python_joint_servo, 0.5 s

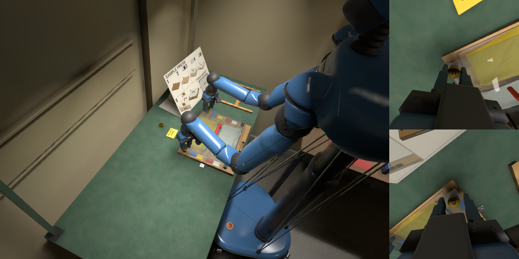R joints -9 27 69 0 -96 21, 587 -135 46, -1 0 -100, -21 -98 0, 45. L joints -3 9 95 0 -103 -17, 492 196 43, 0 0 -100, -34 -94 0, 30. Torso joints 736. Base. Camera 43 812 1069, 36 -55 -75, -77 -63 9
right.servo_j([-0.159, 0.465, 1.212, 0.000, -1.683, 0.373])
right.gripper.move(0.045)
left.servo_j([-0.047, 0.159, 1.649, -0.002, -1.804, -0.301])
left.gripper.move(0.030)
torso.move(0.736)
base.move(0.000, 0.000, 0.000)

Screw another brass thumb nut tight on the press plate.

right.servo_j([-0.159, 0.465, 1.211, 0.000, -1.683, 0.373])
left.servo_j([-0.044, 0.158, 1.651, 0.005, -1.801, -1.090])
left.gripper.move(0.023)
